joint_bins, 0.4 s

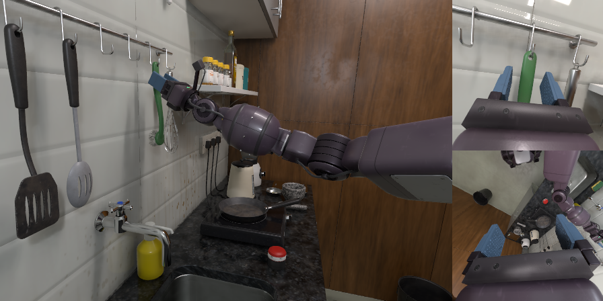R joints 150 40 -81 69 150 -115 77, 315 39 876, 0 0 -100, 0 100 0, 94. L joints 76 9 72 58 -70 12 -166, 808 555 611, 66 57 50, 66 -75 0, 52. Torso joints 367. Camera 18 784 568, 85 -49 -20, -49 -87 4

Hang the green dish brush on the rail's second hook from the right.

128 128 128 128 128 128 128 255 83 127 58 171 120 83 198 141 128
